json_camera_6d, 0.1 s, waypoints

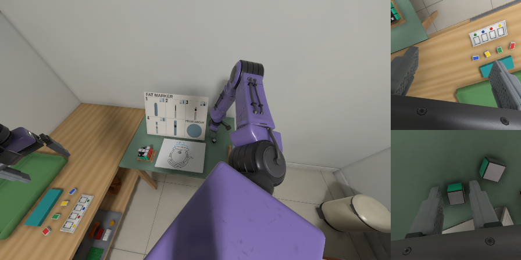R 133 26 930, 0 61 79, -45 71 -55, 36. L -456 104 397, 0 61 79, -64 61 -47, 94. Base. Head -50 52. Camera 1530, 0 -61 -79
{"right": {"position": [0.133, 0.026, 0.930], "rotation": [0.895, 0.354, -0.271, -0.446, 0.710, -0.546], "gripper": 0.036}, "left": {"position": [-0.456, 0.104, 0.397], "rotation": [0.768, 0.507, -0.391, -0.640, 0.608, -0.470], "gripper": 0.094}, "base": [0.000, 0.000, 0.000], "head": [-0.876, 0.913]}

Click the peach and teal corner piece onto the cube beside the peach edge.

{"right": {"position": [0.133, 0.028, 0.932], "rotation": [0.899, 0.348, -0.268, -0.439, 0.712, -0.548], "gripper": 0.036}, "left": {"position": [-0.456, 0.104, 0.397], "rotation": [0.768, 0.507, -0.391, -0.640, 0.608, -0.470], "gripper": 0.094}, "base": [0.000, 0.000, 0.000], "head": [-0.874, 0.914]}
